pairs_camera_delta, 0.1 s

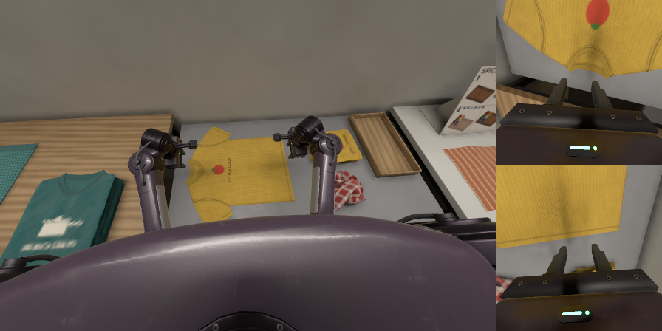R 182 -65 718, -3 23 97, -9 -97 22, 45. L -276 -25 696, -3 22 97, 9 97 -22, 45. Base. Head -6 62. Camera 1482, 0 -47 -88

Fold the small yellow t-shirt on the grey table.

R: position x=+0 y=-2 z=+3 rotation rx=-0.5 ry=+0.0 rz=+0.0 | L: position x=+1 y=-3 z=+3 | base forward=+0 left=+0 turn_left=+0.0
